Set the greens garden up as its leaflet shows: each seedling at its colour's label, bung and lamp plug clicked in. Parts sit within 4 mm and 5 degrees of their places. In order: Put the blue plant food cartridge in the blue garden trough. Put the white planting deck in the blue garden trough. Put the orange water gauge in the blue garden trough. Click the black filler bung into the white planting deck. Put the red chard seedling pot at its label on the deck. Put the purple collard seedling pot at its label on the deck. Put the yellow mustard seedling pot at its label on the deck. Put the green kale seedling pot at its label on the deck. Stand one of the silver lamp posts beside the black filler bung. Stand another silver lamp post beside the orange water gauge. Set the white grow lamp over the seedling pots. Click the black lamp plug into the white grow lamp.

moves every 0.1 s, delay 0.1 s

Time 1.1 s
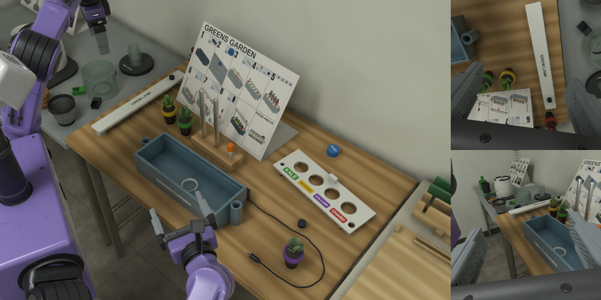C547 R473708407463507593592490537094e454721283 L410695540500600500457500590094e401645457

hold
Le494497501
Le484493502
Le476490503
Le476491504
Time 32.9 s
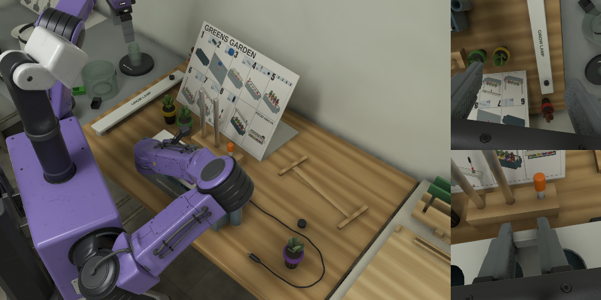C547 R482753487554558560574501433027e500680398 L425695555500600500455500589094e411642472

R500504499
R499509499500499499500
R499511499
R499510499
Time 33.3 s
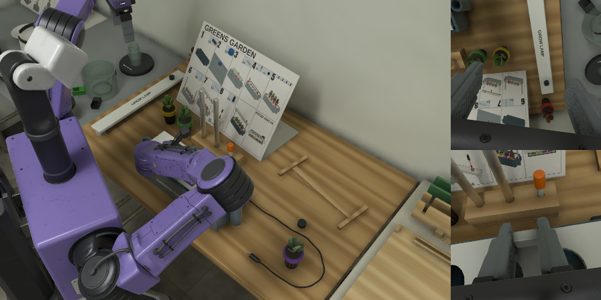C547 R482755486554558561575500433027e500681398 L425695555500600500455500589094e411642472

R500509499
R500508499
hold
R500502500
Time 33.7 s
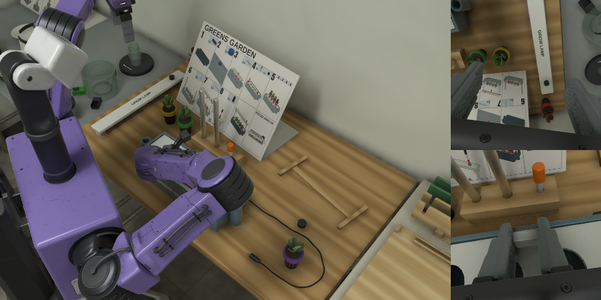C547 R482758486554558561575500433027e500682400 L425695555500600500455500589094e411642472

hold
hold
R500501500500500500511
hold
hold
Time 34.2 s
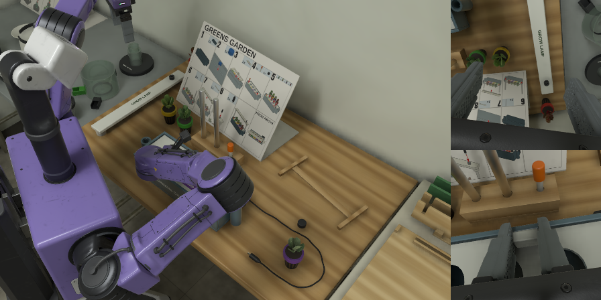C547 R482758486554558561575500434038e500683400 L425695555500600500455500589094e411642472

hold
R497496497
R492488491
R488480486
R487475484e495480489
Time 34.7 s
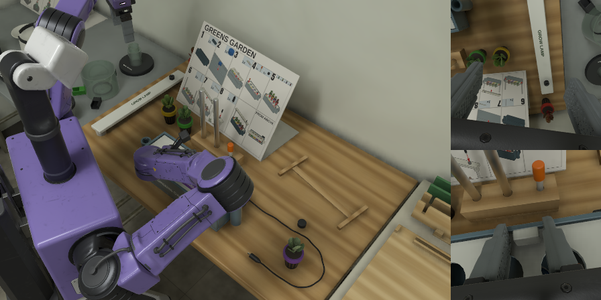C547 R481757485554558561575500434038e500682399 L425695555500600500455500589094e411642472

R494477491500498500500
R505484504499496500500
R520492519499494500500
R535498530499491500500
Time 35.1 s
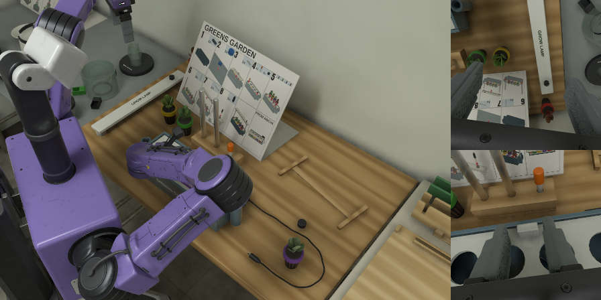C547 R478750482553558562576500435038e500677395 L425695554500600500455500589094e411642472

R544500534499488501500
R550501532499486501500
R547500525500487501500
R540500518500489500500
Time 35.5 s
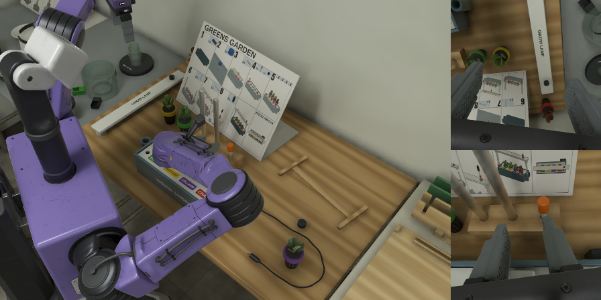C547 R491749493544560567584499445038e506683389 L425695555500600500455500589094e411642472

R527500511500492500500
R515500505500495500500
hold
hold
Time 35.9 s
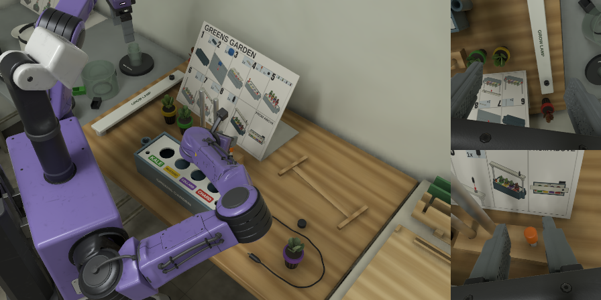C547 R502749498537560571589500454038e509687385 L425695555500600500455500589094e411642472

hold
hold
R501510504
R503520508
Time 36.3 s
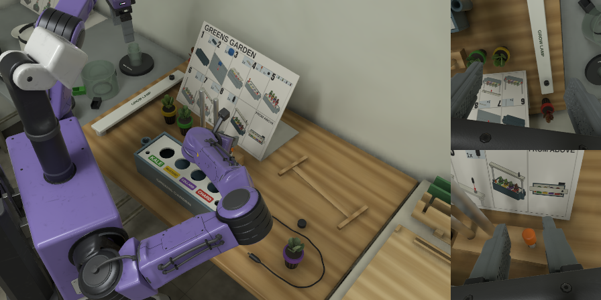C547 R503749498536560571589500455038e509687384 L425695555500600500455500589094e411642472

R504527511
R505527511501500500493
R504522509
R504517506
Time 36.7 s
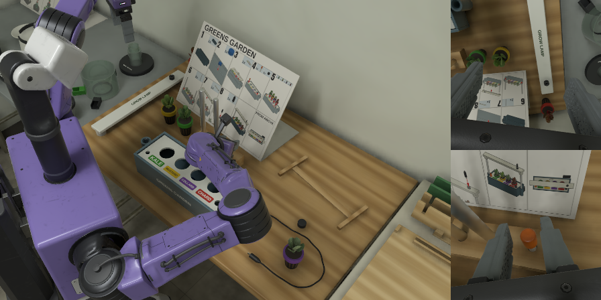C547 R504758502536560571589500455031e510693388 L425695555500600500455500589094e411642472

hold
R500504501
hold
hold
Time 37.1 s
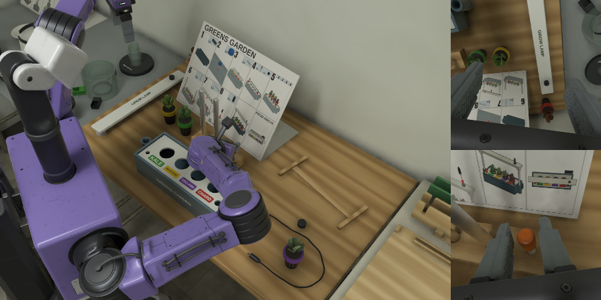C547 R505761503536560572589500455031e510696390 L425695555500600500455500589094e411642472

R500500500500500500469
hold
hold
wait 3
R500489500
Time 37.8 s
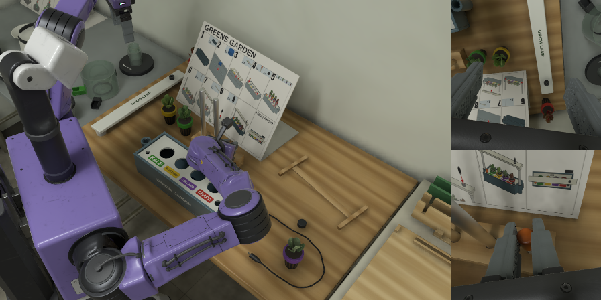C547 R505761503536560572589500455017e510696390 L425695555500600500455500589094e411642472

R500477500
R500465500e496476494
R498459499
R492452496500497500500
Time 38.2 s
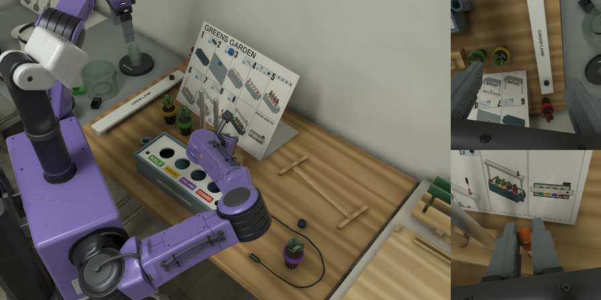C547 R505753503536560572589500455017e509692389 L425695555500600500455500589094e411642472

R484448492500494500500
R469453485500489500500
R454461480500484500500
R443472479500480500500
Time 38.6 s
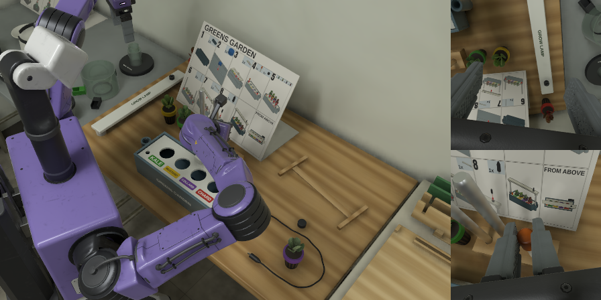C547 R498737499530560575593500463017e508682383 L425695555500600500455500589094e411642472

R437478481500477500500
R435484485499476500500
R433487490500476501500
R432491497500476501500
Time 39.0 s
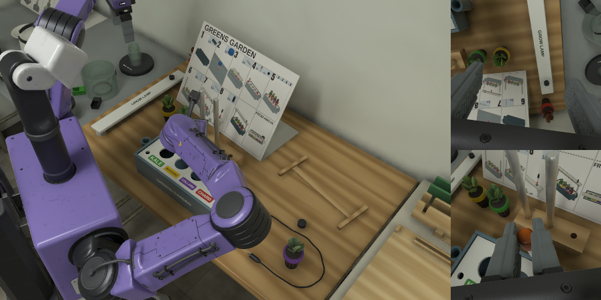C547 R477729493510560580599499488017e507677376 L425695555500600500455500589094e411642472

R431494503500476500500
R432499508500476500500
R436504512500478500500
R448518512500482501500
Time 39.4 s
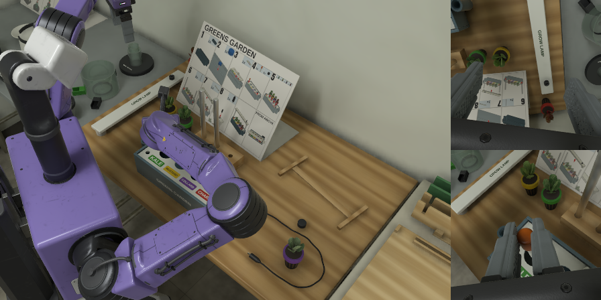C547 R453727494487560579599499516017e506676381 L425695555500600500455500589094e411642472

R462531509500487501500
R479536505500492500500
R490533502
R497521500
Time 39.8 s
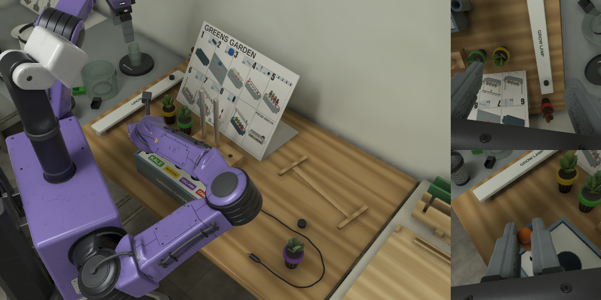C547 R441737497475560576595500531017e504681391 L425695555500600500455500589094e411642472

hold
hold
R499501500
hold
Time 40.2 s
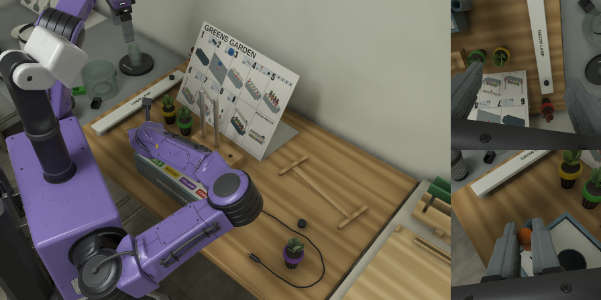C547 R440741497475560576595500531017e505685393 L425695555500600500455500589094e411642472

hold
R501505499501500501500
R501509499
R501512499
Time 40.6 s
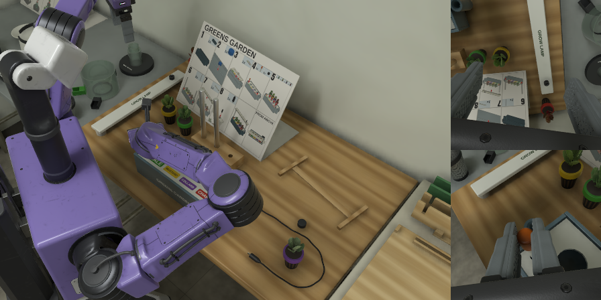C547 R440742497475560576595500531017e505685393 L425695555500600500455500589094e411642472

R500512500
R499517500
R499522500
R500528500
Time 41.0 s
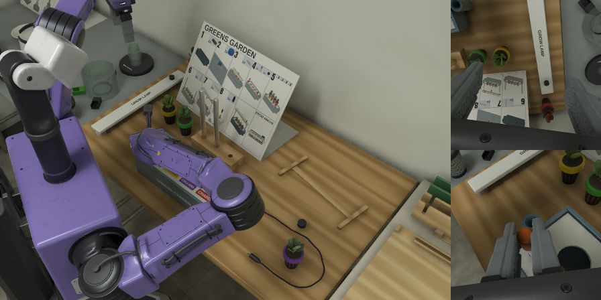C547 R440747497475559576595500532017e506689394 L425695555500600500455500589094e411642472

R501529499e502520506
R501525499
R500519499
R500510500
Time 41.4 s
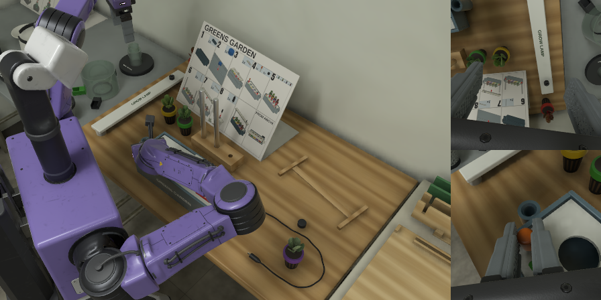C547 R440756497475559577595500531017e507696395 L425695555500600500455500589094e411642472

hold
R500501500
hold
hold
R500501500499500500511
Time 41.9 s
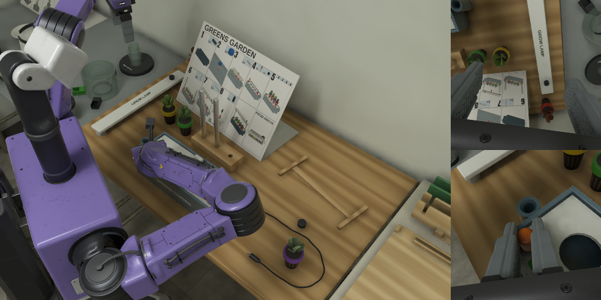C547 R440758497475559577595500531017e508698396 L425695555500600500455500589094e411642472

hold
R500498499
R503491492
R507482483500501500500
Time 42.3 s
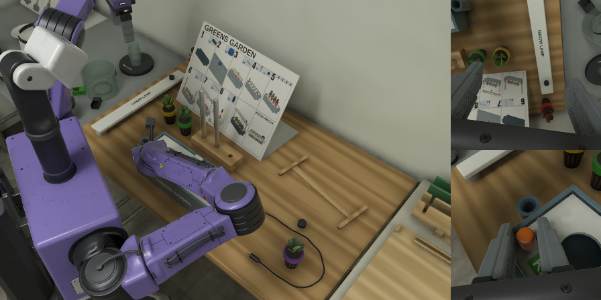C547 R440758497475560576595500531028e507698396 L425695555500600500455500589094e411642472

R515475474500503500500
R524472469500507500503
R537476470500513500500
R548483473499519501500
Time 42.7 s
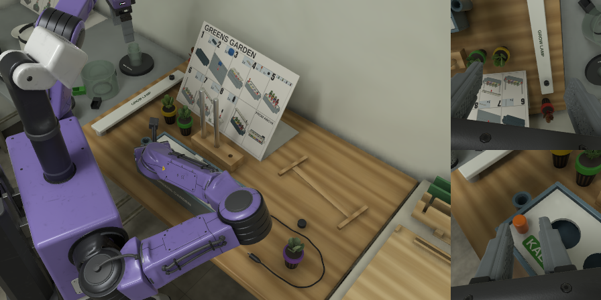C547 R446749488479560577596500526031e510692387 L425695555500600500455500589094e411642472

R556488476499522501500
R559491477499524500500
R560493477499524500500
R559495476499525500504
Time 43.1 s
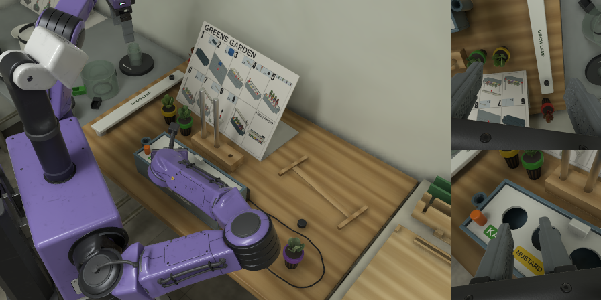C547 R465745479499560580600501501031e513689372 L425695555500600500455500589094e411642472

R559496476499525500500
R560499475499525500504
R560502475499525501500
R560504475499525501500
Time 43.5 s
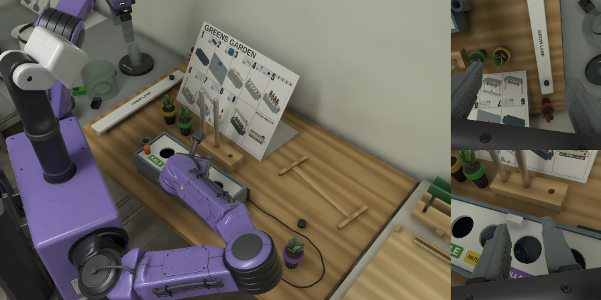C547 R485744471521561576596502472037e513688359 L425695555500600500455500589094e411642472

R559507474498525500500
R559510474498525500503
R559513474498525500500
R560516474499525500500
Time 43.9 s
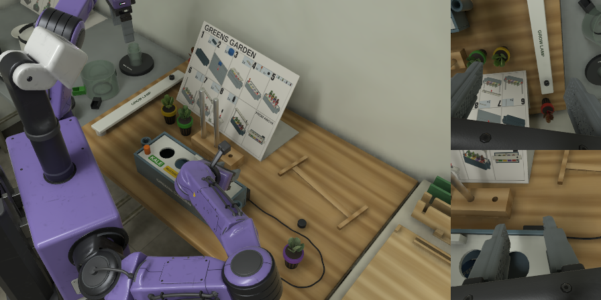C547 R506746462541562566584502446040e512689351 L425695555500600500455500589094e411642472

R559519473499525500500
R558522472499525500504
R557525472499525500500
R557526473499524500500
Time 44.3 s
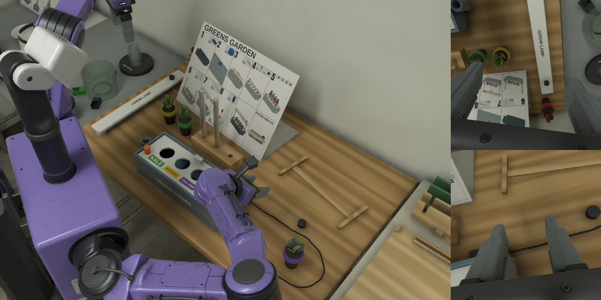C547 R526753453559563551565501424044e512691348 L425695555500600500455500589094e411642472

R556526473499524500500
R552525474499523500500
R543520478499519500500
R532515483499514500503
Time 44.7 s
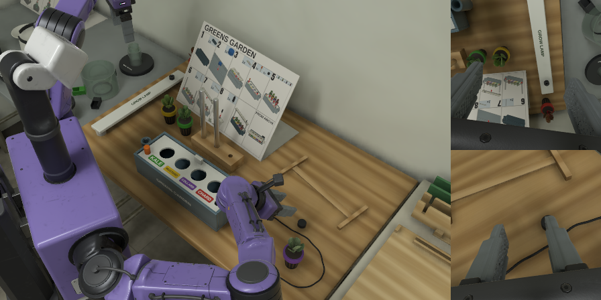C547 R545762444570564532541501409044e513695348 L425695555500600500455500589094e411642472

R519509490499509500500
hold
hold
hold
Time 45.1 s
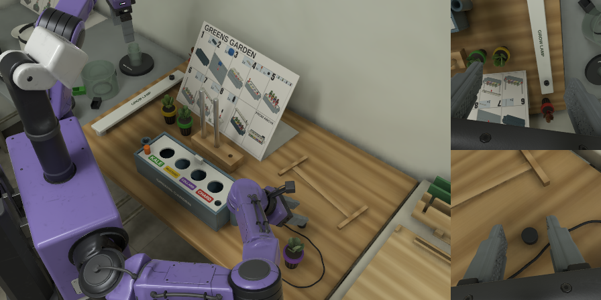C547 R552765440573564524531500405047e514697350 L425695555500600500455500589094e411642472

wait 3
R504509502
R508519504501499500496
R511526504
R511526504500499500494
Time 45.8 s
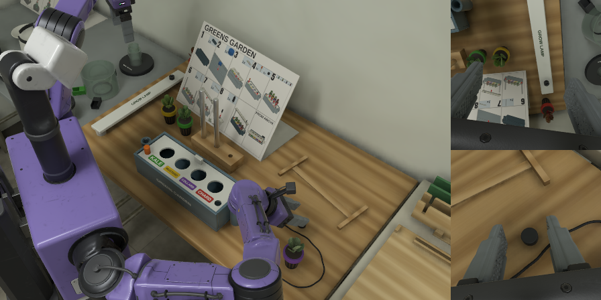C547 R553768441573564524531500405043e514698351 L425695555500600500455500589094e411642472

R509522502500500500500
R506516502
R503509501
hold
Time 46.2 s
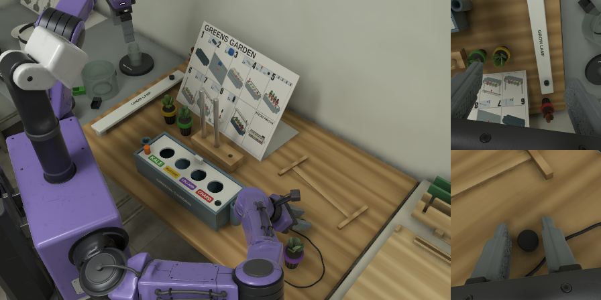C547 R556776442573564524531500405037e515702354 L425695555500600500455500589094e411642472

hold
hold
R500500500500500500463
hold
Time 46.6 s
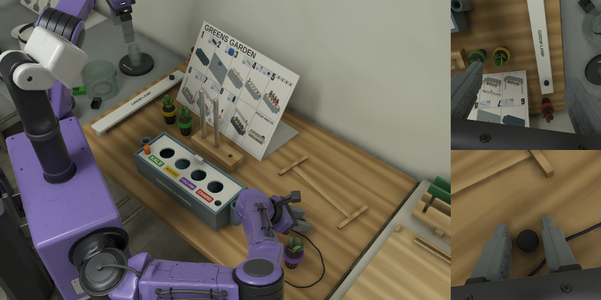C547 R556777442573564524532500405037e516703354 L425695555500600500455500589094e411642472

hold
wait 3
R499488500
R497474500500501500500
R487459501500503500500
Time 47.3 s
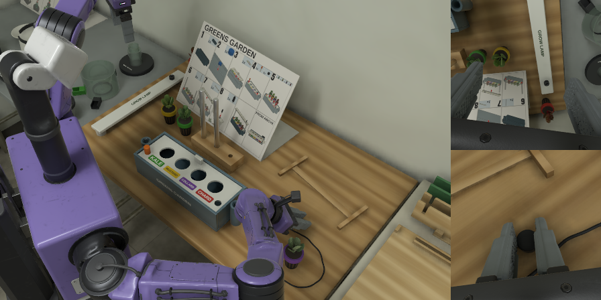C547 R556776442573564524532500405023e516703354 L425695555500600500455500589094e411642472

R474453502500507500500
R458457503500511500500
R446466504500514500500
R438475504499516500500
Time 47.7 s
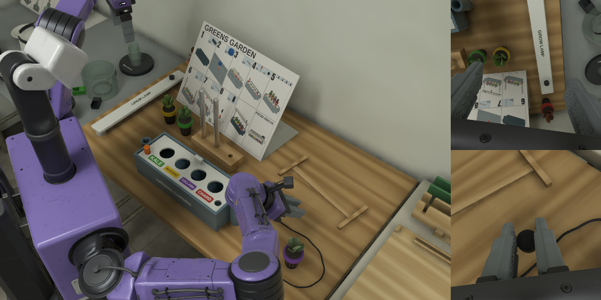C547 R549761443574564520525501403023e514694355 L425695554500600500455500589094e411642472

R434480504499518500500
R433481504499518500500
R432482504500518500500
R432482504500518500500
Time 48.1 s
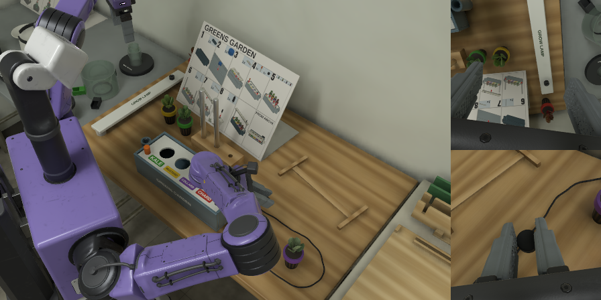C547 R527753444577564505506501400023e511684369 L425695555500600500455500589094e411642472

R434484504500517500500
R443491503499515500500
R455501503500512501500
R471513502500508501500
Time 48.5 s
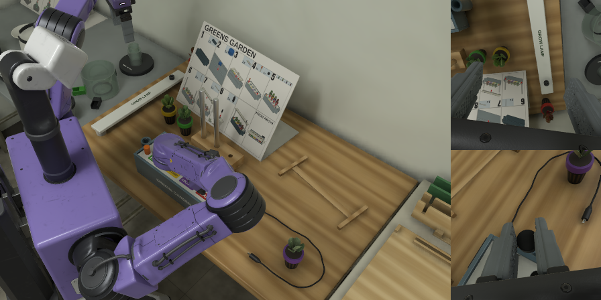C547 R505748446576564490486501401023e504678387 L425695555500600500455500589094e411642472

R485520501
R495517500
hold
hold
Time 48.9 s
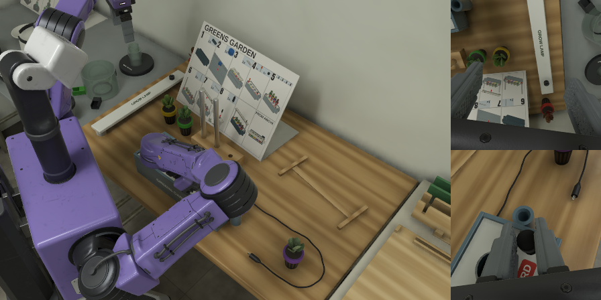C547 R497753446575564484479500402023e502680395 L425695555500600500455500589094e411642472

hold
hold
R499505500
R499510500500500499500
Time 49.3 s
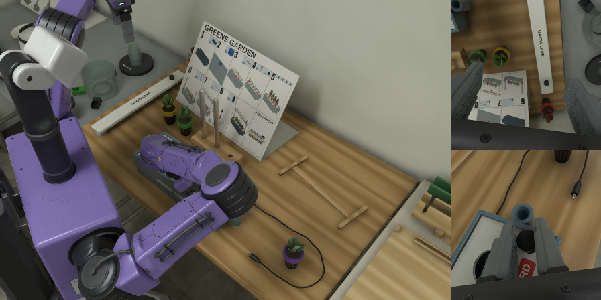C547 R497754446575564485479501402023e502681395 L425695555500600500455500589094e411642472

R499512500
R500511500
R501509500
R502509500500500501500
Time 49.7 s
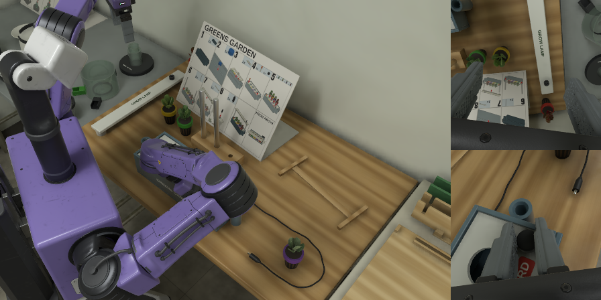C547 R497757446576563485479501402023e502683397 L425695555500600500455500589094e411642472

R502510499500500502500
R503511499
R503510499
hold
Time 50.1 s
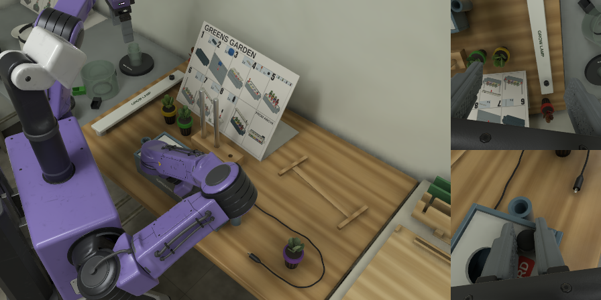C547 R497758446576564485479501402023e502684397 L424695554501600500455500589094e411642472

R502506499
R501503500
R501503500500500501500
hold
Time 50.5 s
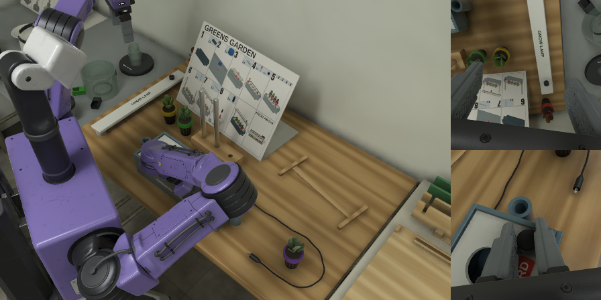C547 R497758446576564485479501402023e502684397 L425695554500600500455500589094e411642472

hold
R500500500
R500497500
hold
hold
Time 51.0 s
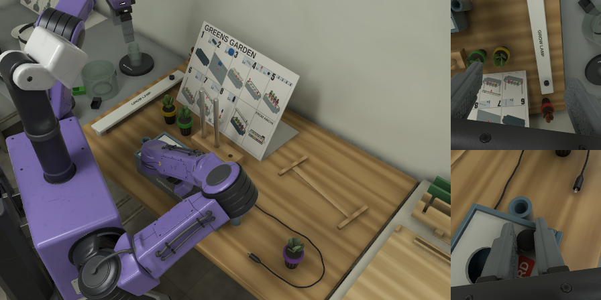C547 R497758446575564485479501402023e502684397 L425695555500600500455500589094e411642472

hold
hold
hold
L500491500
L500480500
